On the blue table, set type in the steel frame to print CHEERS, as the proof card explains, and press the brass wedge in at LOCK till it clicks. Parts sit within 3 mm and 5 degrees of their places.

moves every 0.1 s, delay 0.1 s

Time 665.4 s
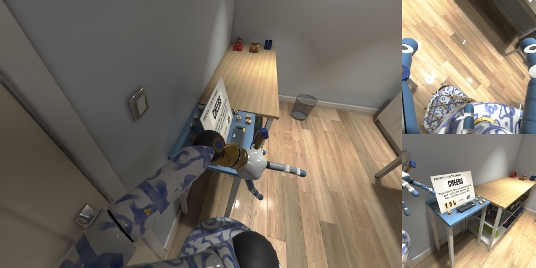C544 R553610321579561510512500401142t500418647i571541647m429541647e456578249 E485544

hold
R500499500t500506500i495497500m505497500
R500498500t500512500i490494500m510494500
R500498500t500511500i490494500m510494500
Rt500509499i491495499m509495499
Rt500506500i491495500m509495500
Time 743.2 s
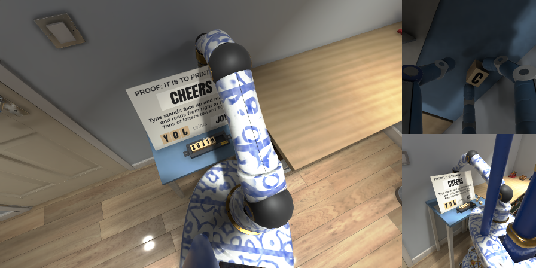C562 R502667400500600500458500591039t500473646i524514647m476514647e515567329 E507563

Rt500504500i496497500m504497500
Rt500502500i496497500m504498500
Ri497498499m503499499
Rt500502499i497499498m503499498
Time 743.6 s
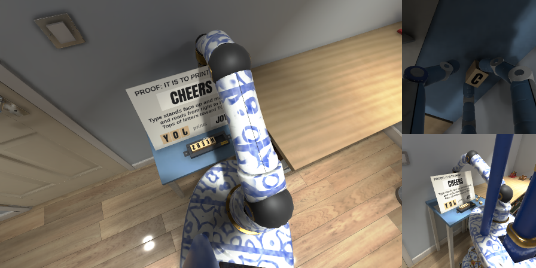C562 R502667400500600500458500591032t500477646i522512647m478512647e515567329 E507563

Ri497499498
hold
R500499500
R500496500
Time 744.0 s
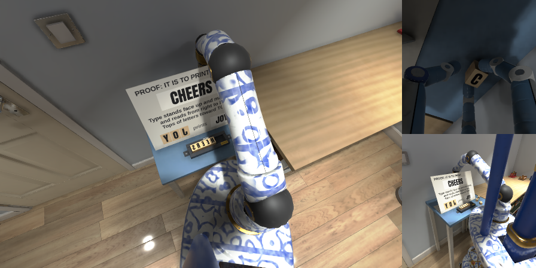C562 R502667400500600500458500591031t500479645i522511646m479511646e515567329 E507563

R500492500
R500489500
R500482499
R500472499501499500500
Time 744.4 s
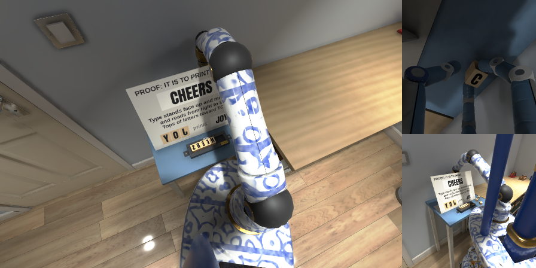C562 R502662400500600500458500591031t500479645i522511646m479511646e516565327 E507563

R501460498501498500500
R501450498501497500500
R501443497501496500500
R501440495501494500500
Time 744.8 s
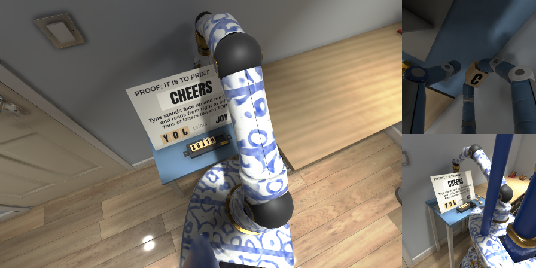C562 R502638399500600503453498588031t500479645i522511646m479511646e518556321 E507563

R502440493500492500500
R503439491500490500500
R504441488500488500500
R506443484500486499500
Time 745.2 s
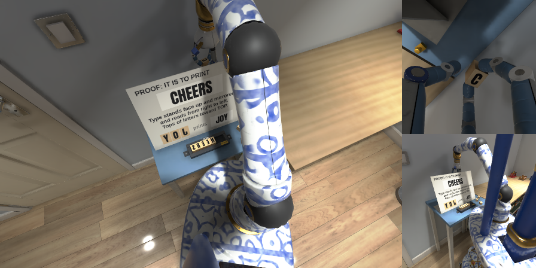C562 R503615395499600504441496581031t500479645i522511646m479511646e522548313 E507563

R508445479499482499500
R510450474499480500500
R512457467498477500500
R515466461498476500500
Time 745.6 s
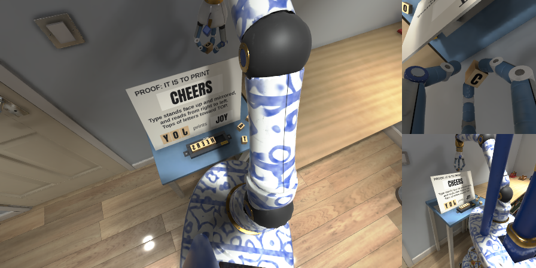C562 R507593384498600504420497560031t500479645i522511646m479511646e527539303 E507563

R516479457497475500500
R516491456496475500500
R515507457496475500500
R514521459496476500500
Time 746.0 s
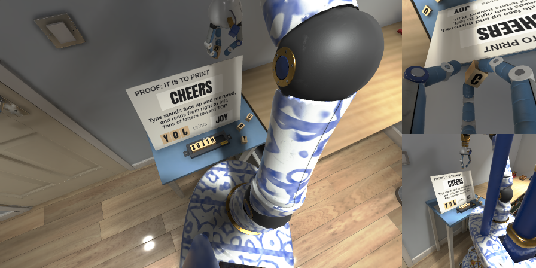C562 R514589366497600500404497526031t500479645i522511646m479511646e534531286 E507563

R513533462496477500500
R511543466496479500500
R509549471497482499500
R507553474498484500500
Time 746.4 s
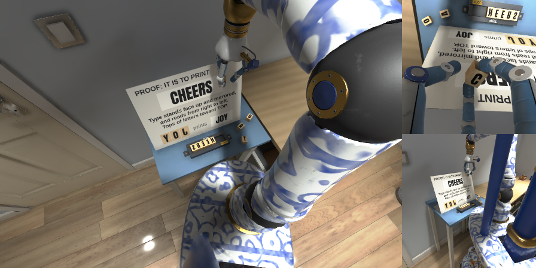C562 R519607350498600495400498495031t500479645i522511646m479511646e537528275 E507563

R505554476501486500500
R504555477503488500500
R504554477505489500500
R504555477507489501500
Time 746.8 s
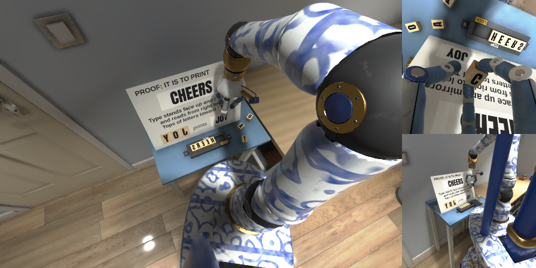C562 R522635339499600500404499474031t500479645i522511646m479511646e538527272 E507563

R503553478508491501500
R503551481508492500500
R502543487506495500500
R501533493503497500500
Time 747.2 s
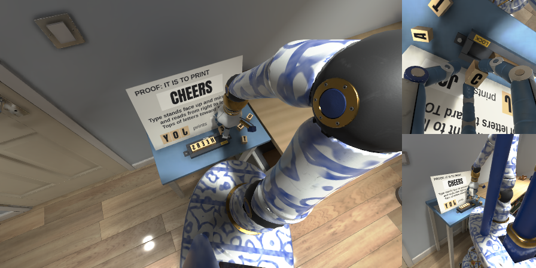C562 R523655332497600509407501464031t500479645i522511646m479511646e537528277 E507563

R501519497502499500500
R500507499
hold
hold
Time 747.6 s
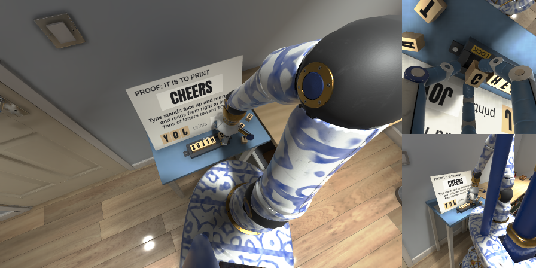C562 R523659332497599510407501463031t500479645i522511646m479511646e536529280 E507563

hold
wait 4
R496502498499500501500
R491504497498499502500
R492505498498499502500
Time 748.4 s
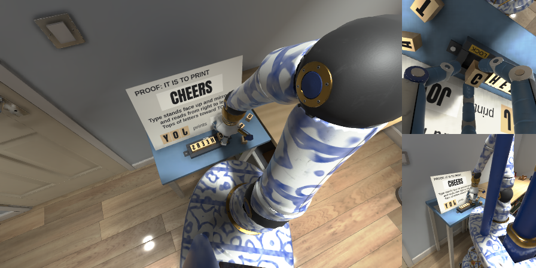C562 R521660331496600509407500463031t500479645i522511646m479511646e535529282 E507563

R495505499
R498505500499500501500
R499504499
R500503498
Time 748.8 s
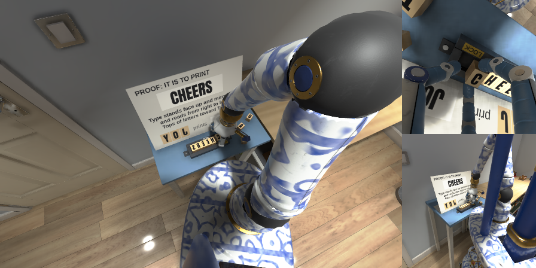C562 R519662331495600507407498463031t500479645i522511646m479511646e535530284 E507563

R500501497
R500501498498500499500
R499501499497500498500
R499502501496500498500e493503507
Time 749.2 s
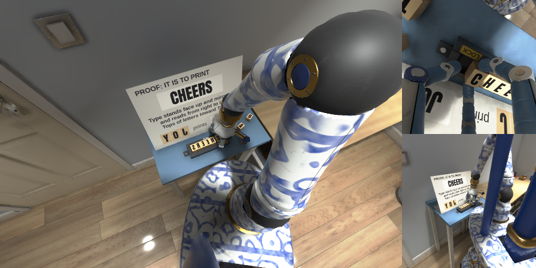C562 R519663330496600504407498463031t500479645i521511646m478511646e534531285 E507563

R498503502495500498500
R498503501496500499500
R498503501498500499500
R499502500
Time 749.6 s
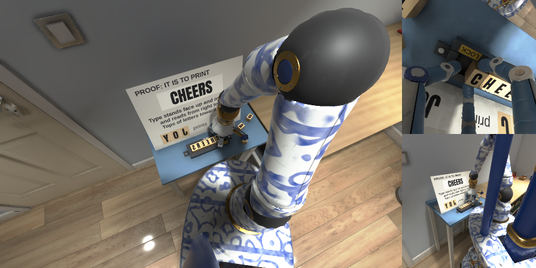C562 R518664330498600499407498463031t500479645i521511646m478511646e532532289 E507563

R499501500
hold
R500500500
hold
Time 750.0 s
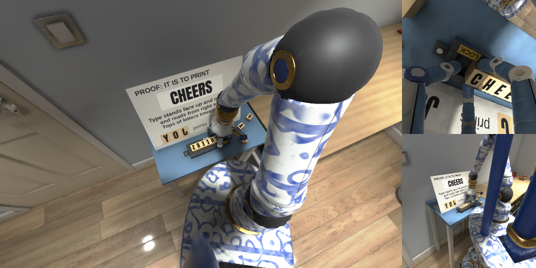C562 R518664330498600499407498463031t500479645i521511646m478511646e531532289 E507563

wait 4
Rt500497501i500501500m501501500
Rt500492501i504504501m496503501
Rt500489501i507505501m493505501
Rt500490501i507505501m493505501
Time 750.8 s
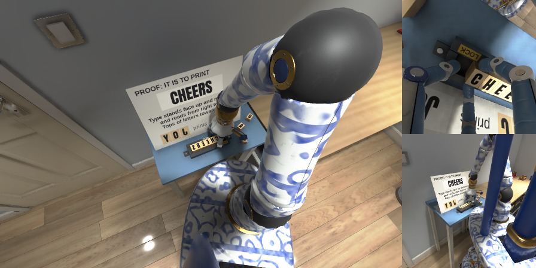C562 R518664330498600499407498463037t500474646i523513646m477513646e531532289 E507563

hold
Rt500498500
hold
hold
hold
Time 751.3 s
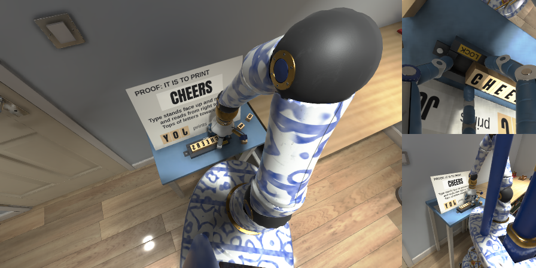C562 R518664330498600499407498463051t500466647i529517647m471517647e531532289 E507563

R500499500
R500496500
R500493500
R500489500
R501485500
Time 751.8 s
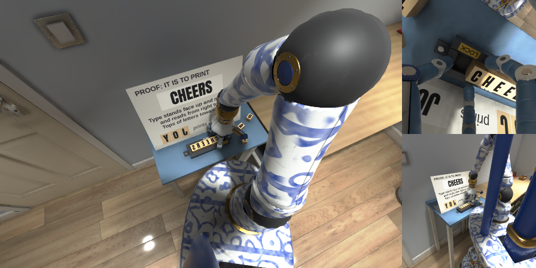C562 R518660330498600499407498463051t500466647i529517647m471517647e532531286 E507563

R503479502500505500500
R506475504500511501500
R511476508501519501500
R516480511502526501500
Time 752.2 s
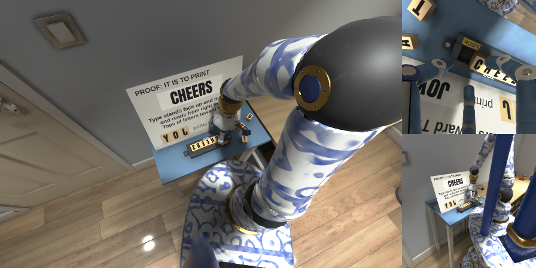C562 R521651332497600501402498478051t500466647i529517647m471517647e535529278 E507563

R518485513502531501500
R519488513502532501500
R520490513502533501500
R519491513502534502500
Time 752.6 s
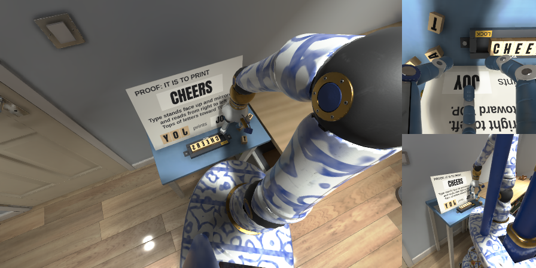C562 R530645339497600506405495532051t500466647i529517647m471517647e538528275 E507563

R519491512502533502500
R519491513502533502500
R518492512503533503500
R518493512503534503500
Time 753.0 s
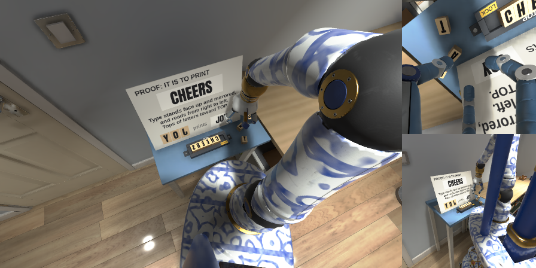C562 R537642344497599510429491569051t500466647i529517647m471517647e539528274 E507563

R518493512503533504500
R518494512502533504500
R518494512502533505500
R517494512503533505500
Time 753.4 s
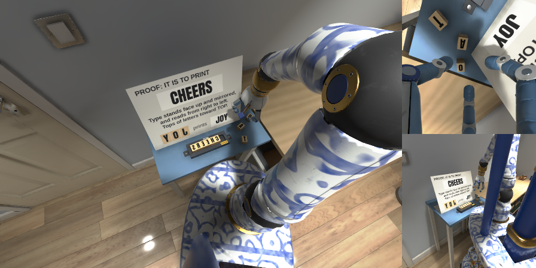C562 R545639349496599514472485595051t500466647i529517647m471517647e540528275 E507563

R516494512502533505500
R517494512502533506500
R517495513502533507500
R516495513502533507500
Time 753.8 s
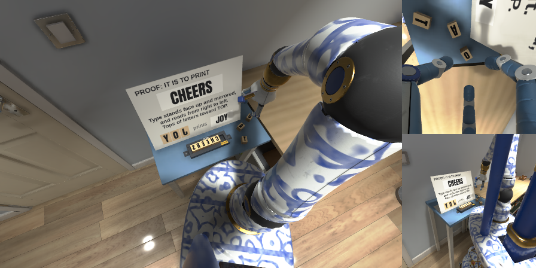C562 R552637355496598519523483596051t500466647i529517647m471517647e541528278 E507563

R514495513501532508500
R515496514500533508500
R514497515499532508500
R512498516499532509500
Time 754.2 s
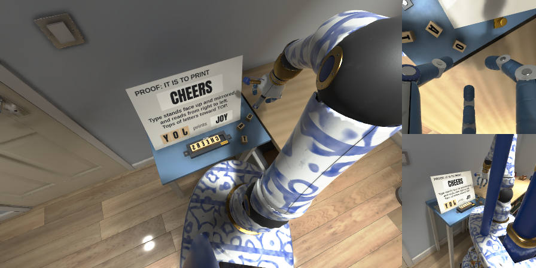C562 R558635361494598521568489573051t500466647i529517647m471517647e541530283 E507563

R511499517498532509500e496506520
R510500518497531509500
R506501520495531509500
R504502521494532509500
